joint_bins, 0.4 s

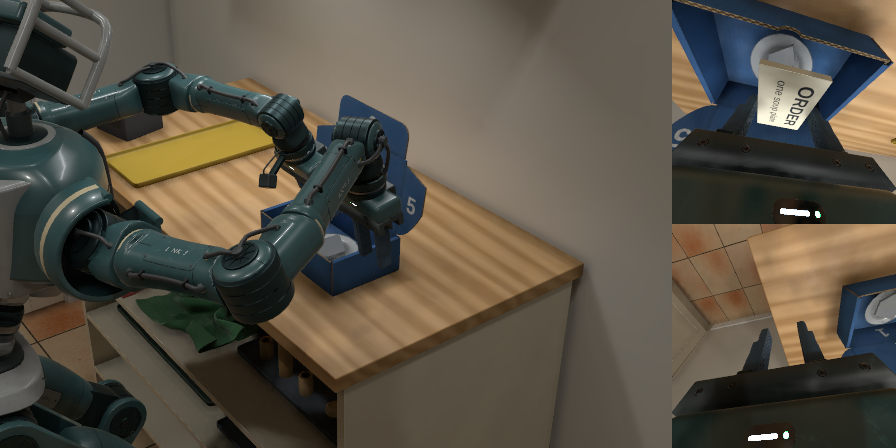R joints 140 75 -121 106 101 -95 29, 416 -400 171, 17 0 -99, 0 100 0, 37. L joints 98 -9 -87 69 74 -89 77, 514 -127 113, 40 0 -91, 1 100 0, 69. Torso joints 260. Base. Camera -408 -1403 964, 52 70 -50, 80 -60 0

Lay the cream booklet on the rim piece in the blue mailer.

128 128 128 128 128 128 128 85 125 120 126 116 126 131 124 147 128 128 128 128
